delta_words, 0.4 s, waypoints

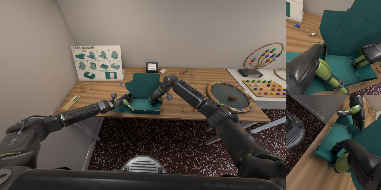R 104 578 396, 25 97 -2, -97 25 3, 35, tips 15 24 124, 24 73 125, 6 75 125, -10 40 65, -22 39 59. L -57 572 409, 87 49 -2, 3 -10 -99, 96, tips 26 36 108, 21 -127 109, 4 -126 112, -12 -127 109, -28 -117 93. Base. Head 2 50. Camera 1418, 0 77 64, 100 0 0

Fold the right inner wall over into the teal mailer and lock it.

R right 9 down 7 tipright 2 close 6t500502500i500498499m500499500r500500499l500500500 L left 2 down 8 away 1 tipaway 1 tipleft 1t489496503i500501502r500500500l500498499 B500500500
